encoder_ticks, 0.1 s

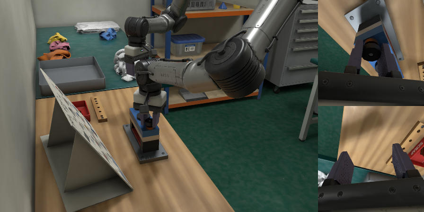R joints -9 39 -21 127 32 -99 103, 289 -276 189, 0 0 -100, 91 42 0, 70. L joints 52 21 -98 97 51 -75 -51, 377 34 130, 0 0 -100, 71 -71 0, 29. Torso joints 577. Base. Camera 746 820 633, -40 -79 -46, -89 45 2
1943,2495,1805,3492,2411,922,3216,70,2635,2286,932,3149,2623,1197,1464,29,577,0,0,2048

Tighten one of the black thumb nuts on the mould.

1944,2495,1805,3492,2412,922,3216,70,2685,2278,865,3147,2655,1240,1174,20,577,0,0,2048
